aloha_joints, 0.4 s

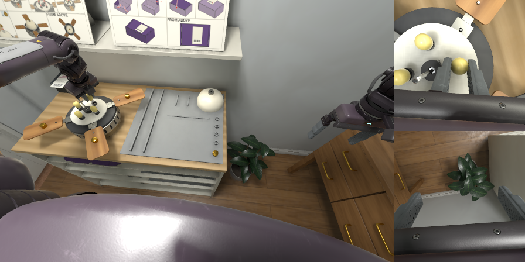R joints 145 61 -145 110 -78 21 129, 434 -357 1092, 0 0 -100, 0 100 0, 110. L joints 102 62 -120 64 -66 -9 -18, 547 604 987, 15 38 -91, 93 -35 0, 22. Torso joints 800. Base. Head 10 57. Camera 125 13 1498, 53 10 -84, 18 -98 0
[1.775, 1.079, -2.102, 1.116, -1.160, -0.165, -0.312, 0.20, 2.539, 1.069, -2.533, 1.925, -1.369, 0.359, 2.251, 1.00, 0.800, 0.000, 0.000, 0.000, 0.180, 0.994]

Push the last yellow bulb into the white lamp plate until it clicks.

[1.773, 1.080, -2.100, 1.124, -1.160, -0.169, -0.306, 0.00, 2.539, 1.069, -2.533, 1.925, -1.370, 0.359, 2.251, 1.00, 0.800, 0.000, 0.000, 0.000, 0.180, 0.994]
